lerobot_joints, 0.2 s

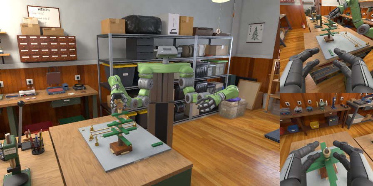R joints 43 17 67 61 84 -122 106, 603 -452 335, 83 13 -54, 15 -99 0, 36, tips 18 -26 147, 18 26 147, -18 26 147, -18 -26 147. L joints 14 41 52 28 133 -145 83, 632 99 321, 2 -92 -39, -100 -3 0, 38, tips 18 27 147, 18 -27 147, -18 -27 147, -18 27 147. Torso joints 656. Base. Camera 1832 -462 749, -96 11 -25, 12 99 0
{"right_j1.pos": 42.7, "right_j2.pos": 17.2, "right_j3.pos": 67.1, "right_j4.pos": 61.5, "right_j5.pos": 84.0, "right_j6.pos": -122.4, "right_j7.pos": 105.8, "right_grip.pos": 28, "right_thumb_x.pos": 18.4, "right_thumb_y.pos": -25.9, "right_thumb_z.pos": 146.8, "right_index_x.pos": 18.4, "right_index_y.pos": 25.6, "right_index_z.pos": 146.8, "right_middle_x.pos": -18.4, "right_middle_y.pos": 26.2, "right_middle_z.pos": 146.5, "right_ring_x.pos": -18.4, "right_ring_y.pos": -25.8, "right_ring_z.pos": 146.6, "left_j1.pos": 13.7, "left_j2.pos": 40.9, "left_j3.pos": 51.8, "left_j4.pos": 27.6, "left_j5.pos": 132.8, "left_j6.pos": -145.2, "left_j7.pos": 82.8, "left_grip.pos": 30, "left_thumb_x.pos": 18.4, "left_thumb_y.pos": 26.9, "left_thumb_z.pos": 146.6, "left_index_x.pos": 18.4, "left_index_y.pos": -26.7, "left_index_z.pos": 146.7, "left_middle_x.pos": -18.4, "left_middle_y.pos": -27.1, "left_middle_z.pos": 146.5, "left_ring_x.pos": -18.4, "left_ring_y.pos": 27.1, "left_ring_z.pos": 146.6, "t1.pos": 655.8, "forward.pos": 0.0, "left.pos": 0.0, "turn_left.pos": 0.0}

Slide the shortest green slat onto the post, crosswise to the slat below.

{"right_j1.pos": 45.3, "right_j2.pos": 17.3, "right_j3.pos": 71.6, "right_j4.pos": 59.5, "right_j5.pos": 89.2, "right_j6.pos": -127.1, "right_j7.pos": 109.4, "right_grip.pos": 28, "right_thumb_x.pos": 18.4, "right_thumb_y.pos": -26.2, "right_thumb_z.pos": 146.8, "right_index_x.pos": 18.4, "right_index_y.pos": 25.4, "right_index_z.pos": 146.8, "right_middle_x.pos": -18.4, "right_middle_y.pos": 26.8, "right_middle_z.pos": 146.5, "right_ring_x.pos": -18.4, "right_ring_y.pos": -26.3, "right_ring_z.pos": 146.5, "left_j1.pos": 13.7, "left_j2.pos": 40.9, "left_j3.pos": 51.8, "left_j4.pos": 27.6, "left_j5.pos": 132.8, "left_j6.pos": -145.2, "left_j7.pos": 82.8, "left_grip.pos": 30, "left_thumb_x.pos": 18.4, "left_thumb_y.pos": 26.4, "left_thumb_z.pos": 146.7, "left_index_x.pos": 18.4, "left_index_y.pos": -26.8, "left_index_z.pos": 146.6, "left_middle_x.pos": -18.4, "left_middle_y.pos": -27.2, "left_middle_z.pos": 146.5, "left_ring_x.pos": -18.4, "left_ring_y.pos": 26.5, "left_ring_z.pos": 146.6, "t1.pos": 655.8, "forward.pos": 0.0, "left.pos": -0.1, "turn_left.pos": 0.0}
